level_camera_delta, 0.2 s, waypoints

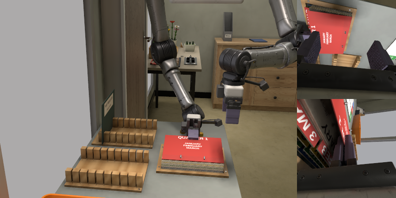R 170 526 1082, -13 15 -98, -2 -99 -15, 1. L 265 377 956, 0 100 0, -12 0 -99, 94. Camera 593, 0 32 95, 100 0 0

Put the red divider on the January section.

R501500511500500500517
